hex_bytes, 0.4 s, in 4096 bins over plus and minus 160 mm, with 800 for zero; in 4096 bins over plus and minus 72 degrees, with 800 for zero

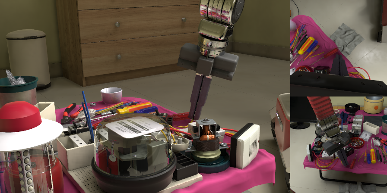R 115 282 823, -18 97 19, 92 23 -33, 2. Camera 307, -1 27 96, 100 3 0

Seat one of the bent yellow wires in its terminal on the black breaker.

7F77BA815810807807F80
